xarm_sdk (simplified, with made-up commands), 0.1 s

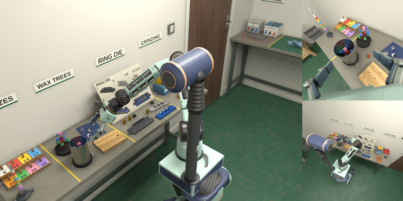R 499 287 172, 38 59 -71, 84 -54 0, 138. Base. Camera -562 857 1135, 59 -59 -55, -72 -69 -3
arm.set_servo_cartesian([498.8, 287.2, 171.6, 179.8, -44.8, 57.6])
arm.set_gripper_position(850)
base.move(0.0, 0.0, 0.0)

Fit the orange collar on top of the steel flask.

arm.set_servo_cartesian([497.0, 227.3, 170.6, 180.1, -43.7, 53.2])
arm.set_gripper_position(847)
base.move(0.1, -0.2, 0.0)
